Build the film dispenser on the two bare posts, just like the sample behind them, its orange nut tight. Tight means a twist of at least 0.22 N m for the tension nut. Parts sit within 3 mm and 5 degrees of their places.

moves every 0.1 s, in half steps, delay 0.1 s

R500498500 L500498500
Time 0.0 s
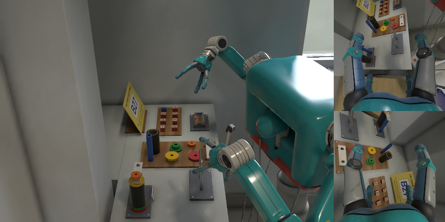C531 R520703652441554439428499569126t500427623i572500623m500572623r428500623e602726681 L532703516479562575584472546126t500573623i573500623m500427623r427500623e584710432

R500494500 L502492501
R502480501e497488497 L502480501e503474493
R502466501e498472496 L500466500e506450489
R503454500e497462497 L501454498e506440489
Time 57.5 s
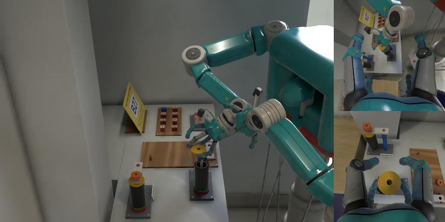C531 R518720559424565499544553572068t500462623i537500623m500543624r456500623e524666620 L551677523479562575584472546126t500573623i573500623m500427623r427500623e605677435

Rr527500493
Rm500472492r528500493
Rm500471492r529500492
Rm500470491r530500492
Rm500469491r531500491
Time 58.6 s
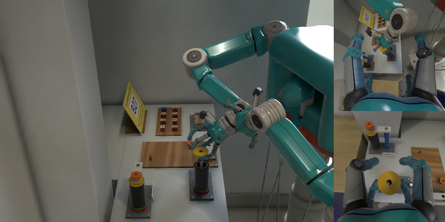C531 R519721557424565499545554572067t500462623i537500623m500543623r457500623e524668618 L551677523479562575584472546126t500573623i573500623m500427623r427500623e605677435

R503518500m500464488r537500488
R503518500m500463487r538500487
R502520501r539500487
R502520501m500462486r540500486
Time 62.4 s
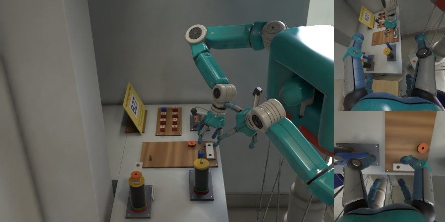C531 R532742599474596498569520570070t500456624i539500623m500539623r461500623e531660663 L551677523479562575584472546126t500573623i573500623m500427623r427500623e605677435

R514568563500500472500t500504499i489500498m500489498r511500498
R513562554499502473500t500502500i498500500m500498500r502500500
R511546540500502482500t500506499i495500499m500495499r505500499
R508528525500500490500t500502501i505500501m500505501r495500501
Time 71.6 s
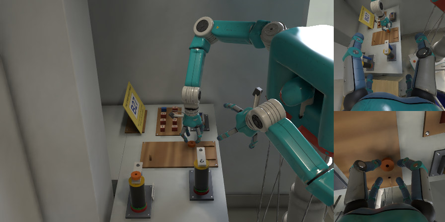C531 R518760629500600500585500553051t500468623i531500623m500532623r468500623e539657677 L551677523479562575584472546126t500573623i573500623m500427623r427500623e605677435

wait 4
R500498500
hold
R500498500
hold
hold
R495510496
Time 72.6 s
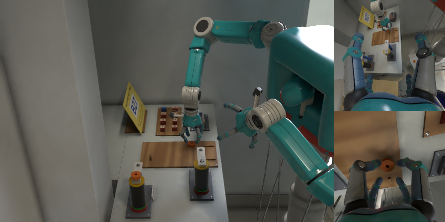C531 R518760629500600500585500553051t500468623i531500623m500532623r468500623e539657677 L551677523479562575584472546126t500573623i573500623m500427623r427500623e605677435

R491524492
R494530495
R498526499499500502500
R502512501
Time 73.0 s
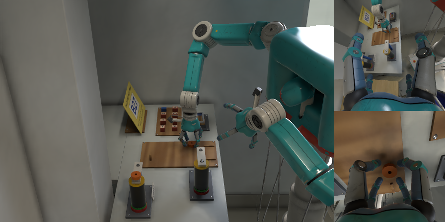C531 R516765628500600500585500552051t500468623i531500623m500532623r468500623e538661675 L551677523479562575584472546126t500573623i573500623m500427623r427500623e605677435

R502502501
hold
Rt500504500i496500500m500497500r504500500
Rt500512500i489500500m500489500r512500500
Rt500512500i489500500r512500500
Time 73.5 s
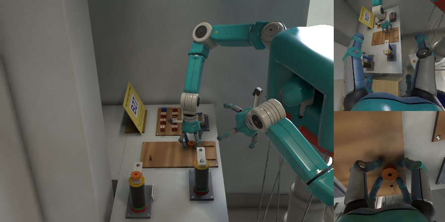C531 R516767628500600500585500552047t500470623i529500623m500530623r470500623e538662675 L551677523479562575584472546126t500573623i573500623m500427623r427500623e605677435

Rt500506500i490500500m500489500r510500500
Rt500503500i498500500m500498500r503500500
Rt500506498i493500497m500493497r508500497
Rt500511495i485500493m500486493r515500492
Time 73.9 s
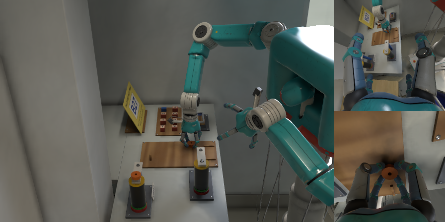C531 R516766628500600500585500552033t500478624i523500624m500524624r477500624e538662675 L551677523479562575584472546126t500573623i573500623m500427623r427500623e605677435

Rt500514493i480500490m500480490r521500489
Rm500481491r520500490
hold
Rr519500491
hold
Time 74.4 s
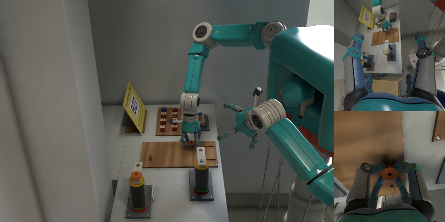C531 R516767628500600500585500552030t500480623i522500623m500522623r479500623e538662675 L551677523479562575584472546126t500573623i573500623m500427623r427500623e605677435

hold
R503474493500498500500
R505450481500496500500
R507434459502490501500
R511428439502484501500
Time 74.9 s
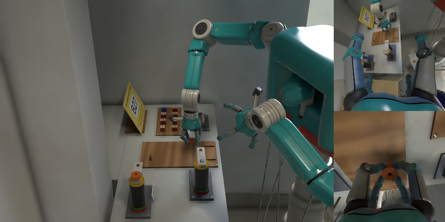C531 R517760625500600500584500554030t500480623i522500623m500522623r479500623e538659675 L551677523479562575584472546126t500573623i573500623m500427623r427500623e605677435

R511428429500480500500
R512426425500480500500
R515430425500482500500
R513432423500482500500
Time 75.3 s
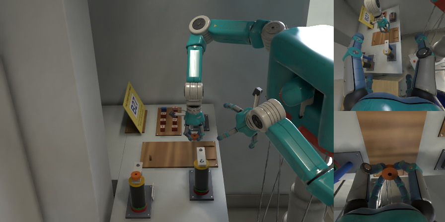C531 R520744609499600500575500566030t500480623i522500623m500522623r479500623e534653670 L551677523479562575584472546126t500573623i573500623m500427623r427500623e605677435

R512434422501480498500e469476446
R513436420501480498500e468472441
R515444415500480500500
R516454410500480500500
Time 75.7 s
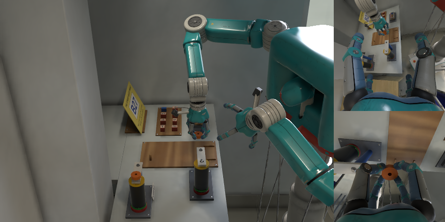C531 R523730591500600500565500576030t500480623i522500623m500522623r479500623e527648659 L551677523479562575584472546126t500573623i573500623m500427623r427500623e605677435

R516472405500480500500
R517490400500482500500
R517500403500482500500
R515506412499482502500
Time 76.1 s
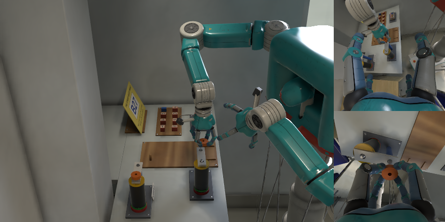C531 R527726570500600501553499585030t500480623i522500623m500522623r479500623e522649640 L551677523479562575584472546126t500573623i573500623m500427623r427500623e605677435

R512506435499488502500
R508502458497492500500
R505498481
hold
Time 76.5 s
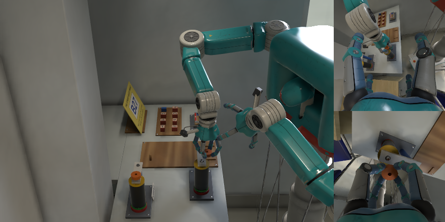C531 R529727557500600500545500589030t500480623i522500623m500522623r479500623e521652626 L551677523479562575584472546126t500573623i573500623m500427623r427500623e605677435

hold
hold
hold
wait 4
R502498501
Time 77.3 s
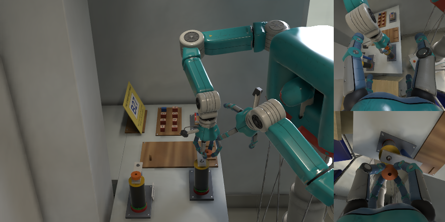C531 R529727557500600500545501589030t500480623i522500623m500522623r479500623e521652625 L551677523479562575584472546126t500573623i573500623m500427623r427500623e605677435

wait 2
R485500496
R470502489
R475506490
R487510494
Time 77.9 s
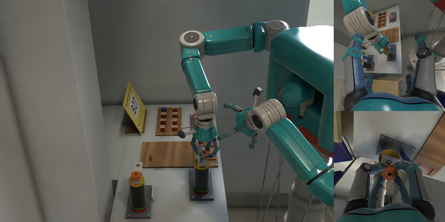C531 R525728556500600500545501589030t500480623i522500623m500522623r479500623e521653625 L551677523479562575584472546126t500573623i573500623m500427623r427500623e605677435

R497512497502500501500
R500510500
R502504501500500500500
hold
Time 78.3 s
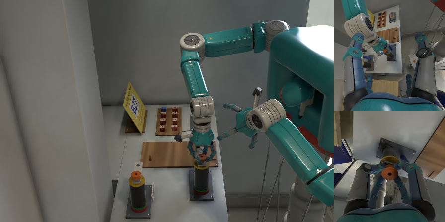C531 R523731555499600500545500589030t500480623i522500623m500523623r479500623e521654623 L551677523479562575584472546126t500573623i573500623m500427623r427500623e605677435

hold
R503498500500546500500
R501498498500594503500e501504496
R500498500500610503500
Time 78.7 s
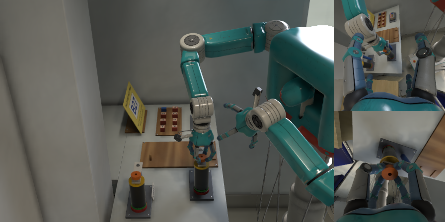C531 R523731555500600500557500582030t500480623i522500623m500522623r479500623e521655624 L551677523479562575584472546126t500573623i573500623m500427623r427500623e605677435

R501498498500610503500
R501498498500610503500
R501498498500610503500e500506503
R501498498500610503500
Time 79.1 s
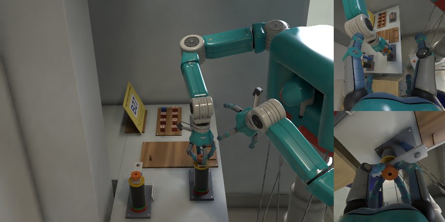C531 R523731555500600500599500513030t500480623i522500623m500523623r479500623e521657624 L551677523479562575584472546126t500573623i573500623m500427623r427500623e605677435

R500498497500612503500
R500498497499610502500
R500498497500610503500
R498498499500612503500
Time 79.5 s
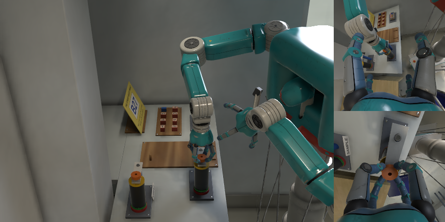C531 R523731555500600500576500435030t500479623i522500623m500522622r479500623e522659625 L551677523479562575584472546126t500573623i573500623m500427623r427500623e605677435

R498498499500612503500i480500490m501482492r518500492e502508504
R498498499500612503500m501482492
R498498499500612503500m501482492
R498498499499610504500m501482492
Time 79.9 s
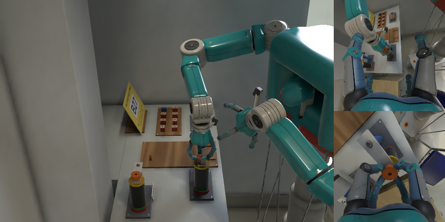C531 R523731556500600500503500400030t500479623i522500623m500522622r479500623e522661626 L551677523479562575584472546126t500573623i573500623m500427623r427500623e605677435

R498498499500610503500m501482492
R498498499500610503500m502482492e503512500
R498498499500612503500m502483492r518500491
R498498499500612503500m502483492
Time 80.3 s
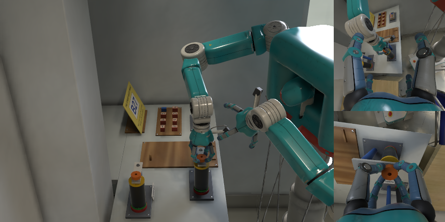C531 R523731556500600500428500431030t500479623i522500623m500522622r479500623e523665627 L551677523479562575584472546126t500573623i573500623m500427623r427500623e605677435

R498498499500612503500i481500491m502483492
R501498498500610503500m502483492
R501496498500610503500m502483492e504516501
R501496498500612503500m502482492r519500491
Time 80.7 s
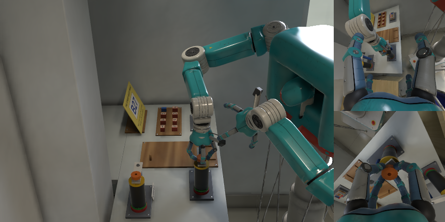C531 R524731556500600500400500508030t500479623i521500622m500522622r478500623e524669627 L551677523479562575584472546126t500573623i573500623m500427623r427500623e605677435

R501496498500610503500m502482492
R501496498500610503500m502482492
R500496497500602503500m502482492e507518501
R501494498499566502500m502482492
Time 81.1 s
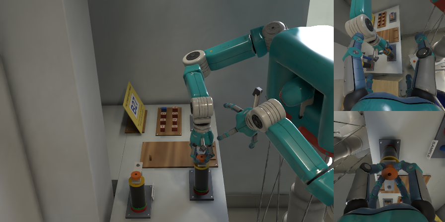C531 R524731556500600501439499579030t500479623i521500622m500522622r478500623e526674627 L551677523479562575584472546126t500573623i573500623m500427623r427500623e605677435

R501492498m502482492
Rm501482492
Rm501482492
Rm501482491
Rm501481491
Rt500510496i486500494m501486494r515500494
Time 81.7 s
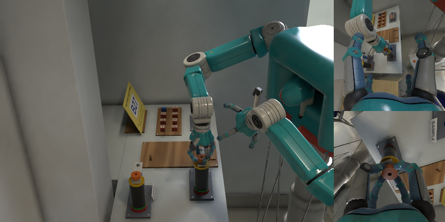C531 R523731556500600500464500593030t500479623i521500623m500523623r478500623e526675628 L551677523479562575584472546126t500573623i573500623m500427623r427500623e605677435

R500494497t500503498i495500498m500495498r505500498
R500496497t500499500i501500500m500501500r499500500
R498498499t500498500i502500500m500502500r498500500
R498500499500490500500t500497500i503500500m500503500r497500500
R500500500500452500500t500496500i504500500m500503500r497500500
R502500501500414500500t500492500i508500500m500507500r493500499
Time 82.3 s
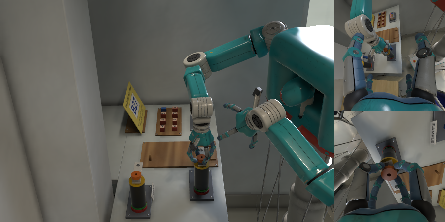C531 R523731555500600500457500590036t500477623i524500623m500526623r474500624e526675627 L551677523479562575584472546126t500573623i573500623m500427623r427500623e605677435

R503498503501396498500t500493500
R503498503500390497500t500495500m500504500e491474498
R502498501500392497500r498500500
R502498501501392498500
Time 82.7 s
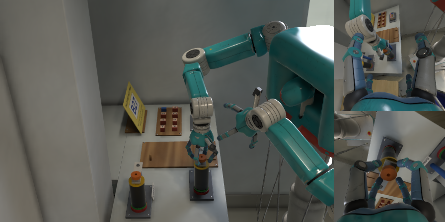C531 R523731555500600500406500533049t500469623i531500623m500532623r468500623e525671627 L551677523479562575584472546126t500573623i573500623m500427623r427500623e605677435

R502498501501390498500
R502498501500390497500
R502496501500390497500
R502498501500388497500e494478498
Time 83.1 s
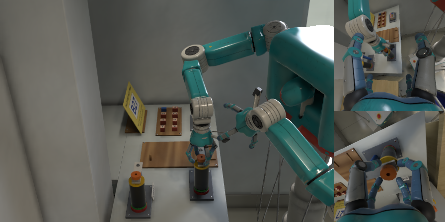C531 R523732555500600500412500453050t500469623i531500623m500532623r468500623e524667626 L551677523479562575584472546126t500573623i573500623m500427623r427500623e605677435

R502498501500390497500
R502496501500390497500
R502496501500390497500
R502498501500390497500
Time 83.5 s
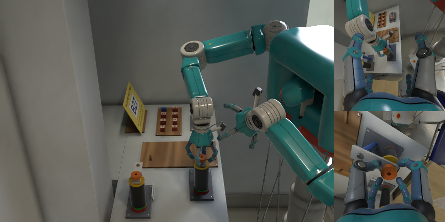C531 R523731555500600500476500403050t500469623i531500623m500532623r468500623e523663626 L551677523479562575584472546126t500573623i573500623m500427623r427500623e605677435

R502498501498390499500
R501498498498392499500e497482495
R503498500501390498500
R502496501501390498500
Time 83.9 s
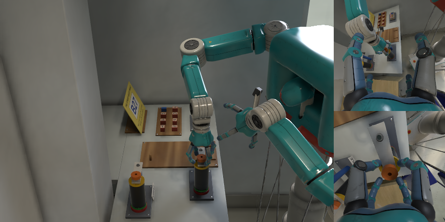C531 R523732555500600500556500417050t500469623i531500623m500532623r468500623e522660625 L551677523479562575584472546126t500573623i573500623m500427623r427500623e605677435

R502496501500390497500
R502498501500392497500
R502498501498390499500
R502498501498390499500e498486496
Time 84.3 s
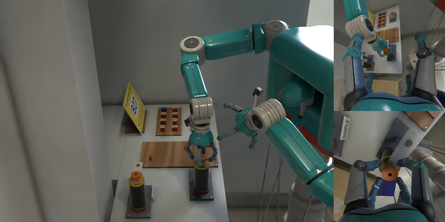C531 R523732555500600500599500486050t500469623i531500623m500532623r468500623e522658624 L551677523479562575584472546126t500573623i573500623m500427623r427500623e605677435

R502496501500392497500
R503496500500390497500
R502498501500388497500
R500498500498398499500t500504500i497500500m500496500r504500500
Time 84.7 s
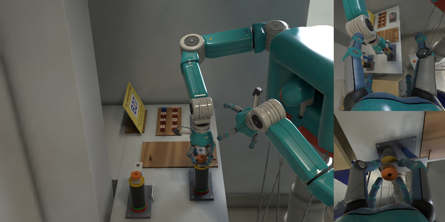C531 R523732555500600500577500564050t500469623i531500623m500532623r468500623e521655624 L551677523479562575584472546126t500573623i573500623m500427623r427500623e605677435

R500496500500438500500t500512500i489500500m500488500r512500500
R502496501500478500500
R503498500500498500500t500505500
Rt500503498i495500498m500494497r506500497
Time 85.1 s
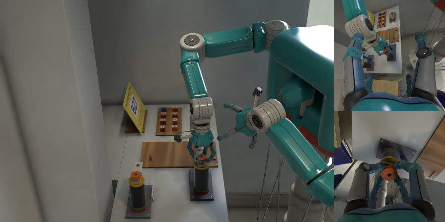C531 R523731555500600500547500588032t500478623i523500623m500524624r476500623e521654623 L551677523479562575584472546126t500573623i573500623m500427623r427500623e605677435

R502498501t500508496i489500495m500486494r513500494
Rt500513493i483500491m500481490r519500490
Rt500508496i489500495m500487494r512500495
Ri490500496m500488495
hold
Rt500508497
R502496501500524500500
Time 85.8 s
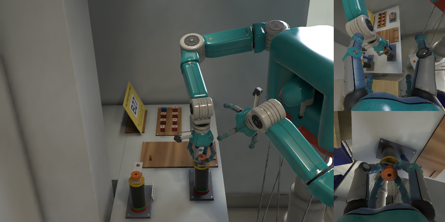C531 R523732555500600500548500588030t500479622i521500622m500522623r478500622e521655623 L551677523479562575584472546126t500573623i573500623m500427623r427500623e605677435

R502496501499568502500e500500500
R502496501500600503500
R501496498500610503500
R501496498500612503500
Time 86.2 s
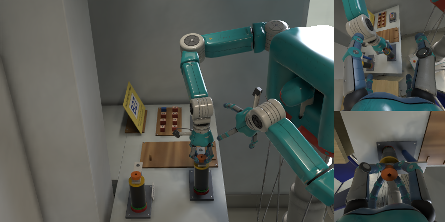C531 R523732555500600500581500559030t500479622i521500622m500522623r478500622e521655624 L551677523479562575584472546126t500573623i573500623m500427623r427500623e605677435

R501496498500610503500i489500495m500487494r512500495
R501496498500608503500t500510496i487500494m500485493r514500494e501506498
R501496498500610503500t500508496i488500495m500487494r512500495
R501496498500610503500t500510496i486500494m500485494r514500494
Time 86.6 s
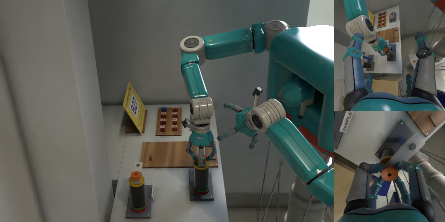C531 R523732555500600500598500479030t500479622i522500622m500522622r478500622e522657624 L551677523479562575584472546126t500573623i573500623m500427623r427500623e605677435

R501496498500610503500t500511495i484499493m500483493r516499493
R501496498500610503500t500512495i484499492m500482492r517499492
R500496497500610503500i484499492e502508501
R500496497500612503500i484499492m500483492
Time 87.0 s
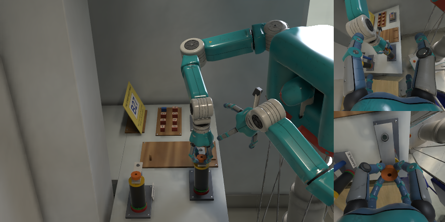C531 R523732556500600500551500414030t500479622i521500622m500522622r478500622e522660625 L551677523479562575584472546126t500573623i573500623m500427623r427500623e605677435

R500496497500610503500
R500496497500610503500
R500496497499608504500
R500496497499610504500e502510504
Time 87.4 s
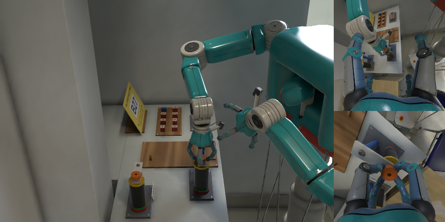C531 R523732556500600501470501405030t500479623i521500622m500522622r478500622e523663626 L551677523479562575584472546126t500573623i573500623m500427623r427500623e605677435

R500496497500612503500
R500494497499612502500t500513494i485499493r517499492
R498494499499612502500
R498496499500610503500i485499493r517499492
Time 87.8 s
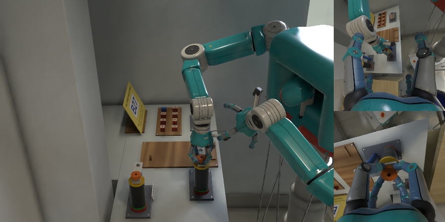C531 R523732555500600500409500459030t500479623i521500622m500522622r478500622e523667627 L551677523479562575584472546126t500573623i573500623m500427623r427500623e605677435

R500494497500610503500i485499493r517499492e504514498
R500494497500610503500i485499493r517499492
R500494497500610503500i485498494r517498492
R500494497500610503500t500512494i485498494r517498492
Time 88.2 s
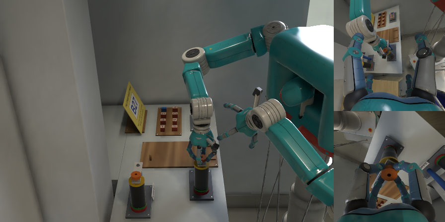C531 R523732555500600500408500539030t500479622i521500622m500522622r478500622e525671627 L551677523479562575584472546126t500573623i573500623m500427623r427500623e605677435

R500494497499610504500i485498493r518498491e507518501
R500494497500584503500i485498493r518498492
R501494498499542502500i485498493r518498492
Ri485498493r518498492
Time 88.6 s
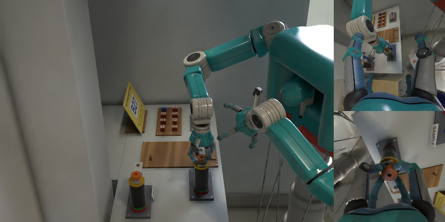C531 R523732556500600500461500592030t500479622i521500622m500522622r478500622e526675627 L551677523479562575584472546126t500573623i573500623m500427623r427500623e605677435

Ri485498493r518498492
R501494498500500500500i485498493r518498492
Rt500506498i492499497m500491497r509499497
R500494497500498500500t500501500i499500500m500499500r501500500
Rt500498500i501500500m500501500r499500500
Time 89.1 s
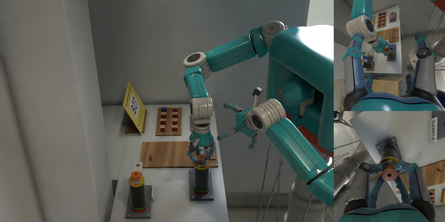C531 R523732556500600500465500594031t500479622i521500622m500523623r477500623e526675628 L551677523479562575584472546126t500573623i573500623m500427623r427500623e605677435

R501494498t500497500i503500500m500502500r498500500
R501494498500474500500t500496499i504500499m500503499r497500499
R502496501500432500500t500493500i507500500m500506499r494500499
R502498501501402498500t500493501i507500501m500507500r494500500
